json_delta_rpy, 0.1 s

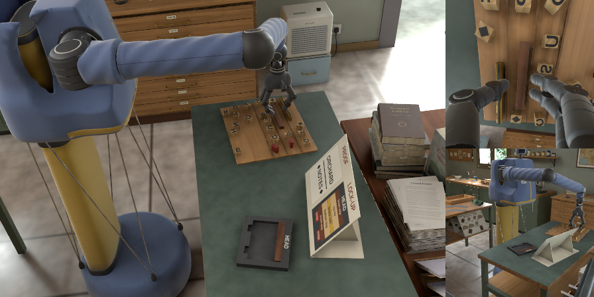R 737 106 61, 1 0 -100, -98 -17 -1, 38, tips 0 -31 176, 15 29 178, -15 30 178. Camera 592 -1601 1289, -5 77 -64, 100 0 -7

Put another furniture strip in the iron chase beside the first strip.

{"arm": {"position": {"x": -2.3, "y": 3.8, "z": -2.2}, "rotation": {"roll": -0.1, "pitch": 1.5, "yaw": 0.0}, "grip": 0.19}}
